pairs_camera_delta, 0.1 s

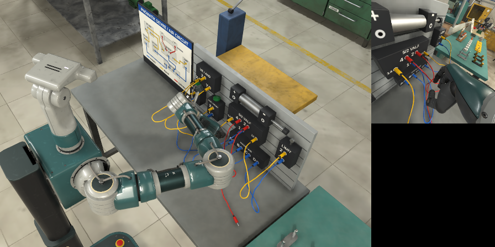R 112 43 1414, 20 42 89, 82 41 -39, 10, tips 17 29 106, 17 65 108, 6 43 74, -10 41 65, -22 39 59. Base. Camera 1277, 0 -67 -74

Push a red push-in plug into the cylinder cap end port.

position x=-21 y=+20 z=+13 rotation rx=+0.1 ry=-11.3 rz=-12.4 grip=+1 thumb thumb_x=+0 thumb_y=+0 thumb_z=+0 index index_x=+0 index_y=+0 index_z=+0 middle middle_x=-1 middle_y=+0 middle_z=+0 ring ring_x=+0 ring_y=+0 ring_z=+1 little little_x=+0 little_y=+0 little_z=+0 | base forward=+0 left=+0 turn_left=+0.0
